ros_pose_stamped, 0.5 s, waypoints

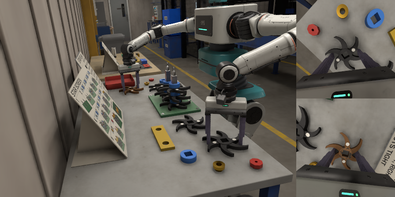R 520 -269 814, 0 0 -100, 100 9 0, 80. L 281 491 814, 0 0 -100, 87 -50 0, 97. Base. Camera 657 1160 1272, -16 -92 -35, -98 20 -8
right_pose: {position: {x: 0.5203, y: -0.2689, z: 0.8137}, orientation: {x: 0.674, y: 0.739, z: 0.000, w: 0.002}}
right_gripper: {position: 0.0801}
left_pose: {position: {x: 0.2815, y: 0.4915, z: 0.8140}, orientation: {x: -0.865, y: -0.502, z: 0.002, w: 0.000}}
left_gripper: {position: 0.0970}
base: {forward: 0.0000, left: 0.0000, turn_left: 0.000}

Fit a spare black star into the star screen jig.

right_pose: {position: {x: 0.5203, y: -0.2689, z: 0.8127}, orientation: {x: 0.674, y: 0.739, z: -0.001, w: 0.002}}
right_gripper: {position: 0.0947}
left_pose: {position: {x: 0.2812, y: 0.4915, z: 0.8142}, orientation: {x: -0.865, y: -0.502, z: 0.002, w: 0.000}}
left_gripper: {position: 0.0443}
base: {forward: -0.0001, left: 0.0000, turn_left: 0.000}
